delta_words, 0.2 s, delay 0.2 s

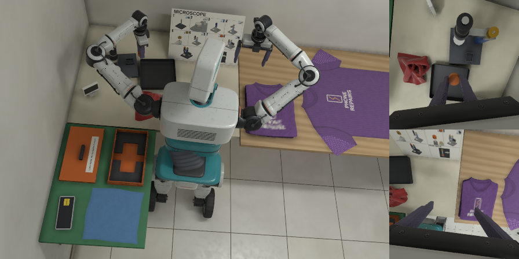R 420 1427 1162, 0 100 0, 100 0 -8, 128. L -124 1606 1316, 1 100 0, -35 0 94, 33. Base. Camera 1789, 9 88 47, 99 -10 0

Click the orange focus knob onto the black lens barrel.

R right 0 L left 86 up 44 near 3 tipaway 0 close 10 B500500500
